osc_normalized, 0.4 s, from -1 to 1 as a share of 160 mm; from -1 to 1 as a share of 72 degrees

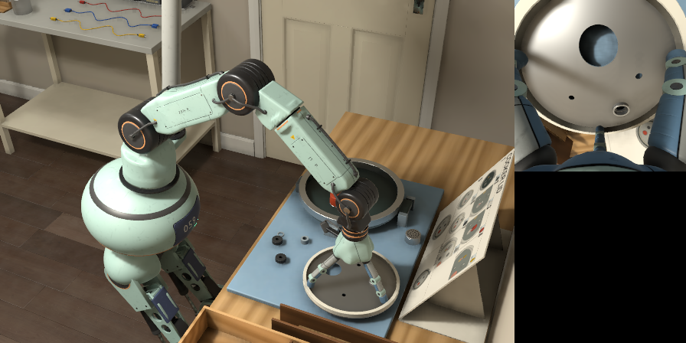R 572 -104 881, 0 1 -100, 80 60 0, 142, tips 0 -102 132, 86 49 138, -86 49 138. Base. Camera 844 -1206 2045, -34 73 -60, 92 40 -3

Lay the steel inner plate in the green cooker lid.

[-0.061, 0.216, 0.330, -0.002, -0.002, 0.164, -1.00, 0.000, -0.020, -0.031, 0.013, 0.010, -0.036, -0.019, 0.012, -0.044, 0.000, 0.000, 0.000]
